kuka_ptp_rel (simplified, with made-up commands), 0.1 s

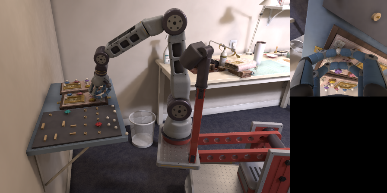R joints -1 1 121 -13 47 -41, 756 -33 848, 20 -16 -97, 65 76 1, 7, tips 18 -11 130, 18 11 131, -18 6 130, -18 -6 130. Torso joints 153. Base. Camera 387 1019 1382, 9 -89 -44, -99 -11 0

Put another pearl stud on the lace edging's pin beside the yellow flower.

PTP_REL {A1 -0.02, A2 0.17, A3 0.13, A4 -0.07, A5 -0.30, A6 0.11}
GRIP(0.0)
